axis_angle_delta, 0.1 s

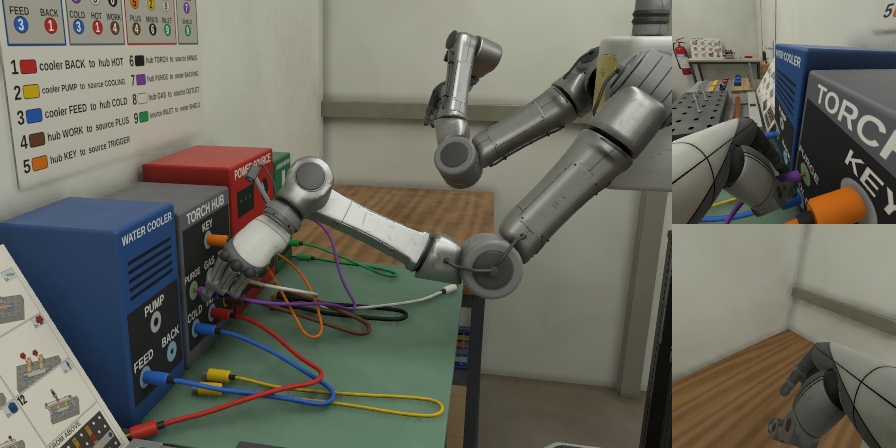R 504 -441 293, 37 21 -91, 43 -90 -3, 18, tips 15 27 134, 16 75 136, 7 47 80, -11 43 71. L 749 509 125, 59 -1 -81, 2 -100 2, 0, tips 17 -40 133, 17 -64 135, 7 -48 68, -11 -47 60. Base. Camera 330 1410 507, 22 -94 -27, -97 -23 0

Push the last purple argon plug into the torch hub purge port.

right position: 0.0 0.0 0.0; thumb: 0.0 0.0 0.0; index: 0.0 0.0 0.0; middle: 0.0 0.0 0.0; ring: 0.0 0.0 0.0
left position: 0.9 0.0 0.2; rotation: 0.04 -0.78 -0.63 0.2; thumb: 0.3 -3.6 -1.8; index: 0.9 3.9 -2.2; middle: 0.0 0.0 0.0; ring: 0.0 0.0 0.0
base: 0.0 0.0 0.0
